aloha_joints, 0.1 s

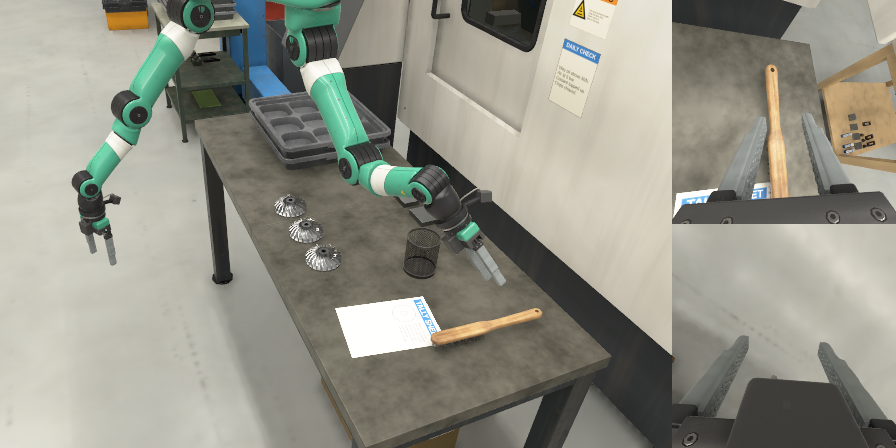R joints 15 35 14 0 -49 -15, 351 -295 538, 1 0 -100, 0 -100 0, 80. L joints 68 40 74 157 81 80, 130 768 859, -16 63 -76, 52 71 47, 40. Torso joints 190. Base. Camera 1083 992 1627, -68 -44 -58, -57 82 4
[1.182, 0.703, 1.295, 2.735, 1.410, 1.401, 0.50, 0.265, 0.618, 0.251, 0.000, -0.858, -0.265, 1.00, 0.190, 0.000, 0.000, 0.000]

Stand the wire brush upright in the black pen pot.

[1.182, 0.704, 1.296, 2.735, 1.413, 1.401, 0.50, 0.265, 0.618, 0.257, 0.000, -0.866, -0.265, 1.00, 0.162, 0.000, 0.000, 0.000]
